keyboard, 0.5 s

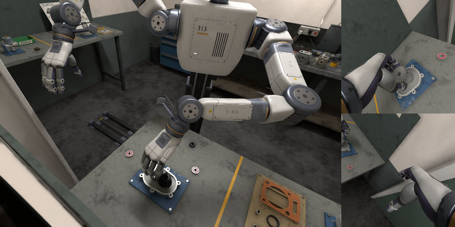R -347 336 524, 0 100 0, -18 0 -98, 96, tips 15 -12 123, 21 106 124, 4 106 125, -13 107 122, -28 104 102. L -15 492 304, 0 100 0, 74 0 67, 52, tips 15 -15 124, 21 -81 125, 3 -81 125, -12 -75 122, -28 -78 109. Base. Camera 607, 4 66 75, 100 -7 0

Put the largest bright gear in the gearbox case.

L> f3 s1 k1 q1 x15 thumb 1 2 0 index 0 -1 0
